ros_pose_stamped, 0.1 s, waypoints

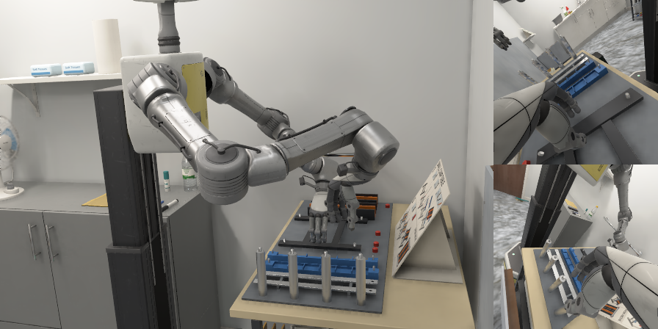R 554 -265 259, -1 1 -100, -57 82 1, 46, tips 14 20 134, 25 82 135, 6 82 135, -11 82 131. L 462 154 52, 0 0 -100, 11 99 0, 41, tips 14 -22 134, 25 -80 135, 6 -80 136, -11 -80 131. Base. Camera 577 -1435 687, -21 95 -23, 98 20 -6
right_pose: {position: {x: 0.5538, y: -0.2645, z: 0.2590}, orientation: {x: 0.298, y: -0.955, z: -0.004, w: 0.005}}
right_gripper: {position: 0.0456}
right_thumb: {thumb_x: 0.0135, thumb_y: 0.0200, thumb_z: 0.1342}
right_index: {index_x: 0.0245, index_y: 0.0817, index_z: 0.1355}
right_middle: {middle_x: 0.0064, middle_y: 0.0821, middle_z: 0.1352}
right_ring: {ring_x: -0.0112, ring_y: 0.0821, ring_z: 0.1314}
left_pose: {position: {x: 0.4621, y: 0.1536, z: 0.0520}, orientation: {x: 0.054, y: 0.999, z: 0.001, w: 0.001}}
left_gripper: {position: 0.0412}
left_thumb: {thumb_x: 0.0139, thumb_y: -0.0223, thumb_z: 0.1343}
left_index: {index_x: 0.0251, index_y: -0.0797, index_z: 0.1354}
left_middle: {middle_x: 0.0063, middle_y: -0.0797, middle_z: 0.1357}
left_ring: {ring_x: -0.0112, ring_y: -0.0800, ring_z: 0.1313}
base: {forward: 0.0000, left: 0.0000, turn_left: 0.000}

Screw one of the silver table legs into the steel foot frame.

right_pose: {position: {x: 0.5793, y: -0.2390, z: 0.2190}, orientation: {x: 0.433, y: -0.901, z: 0.002, w: 0.002}}
right_gripper: {position: 0.0458}
right_thumb: {thumb_x: 0.0136, thumb_y: 0.0195, thumb_z: 0.1339}
right_index: {index_x: 0.0243, index_y: 0.0813, index_z: 0.1351}
right_middle: {middle_x: 0.0064, middle_y: 0.0821, middle_z: 0.1349}
right_ring: {ring_x: -0.0113, ring_y: 0.0820, ring_z: 0.1314}
left_pose: {position: {x: 0.4621, y: 0.1536, z: 0.0500}, orientation: {x: 0.052, y: 0.999, z: 0.001, w: 0.000}}
left_thumb: {thumb_x: 0.0137, thumb_y: -0.0219, thumb_z: 0.1343}
left_index: {index_x: 0.0251, index_y: -0.0799, index_z: 0.1354}
left_middle: {middle_x: 0.0063, middle_y: -0.0797, middle_z: 0.1349}
left_ring: {ring_x: -0.0112, ring_y: -0.0798, ring_z: 0.1313}
base: {forward: 0.0000, left: 0.0001, turn_left: 0.000}
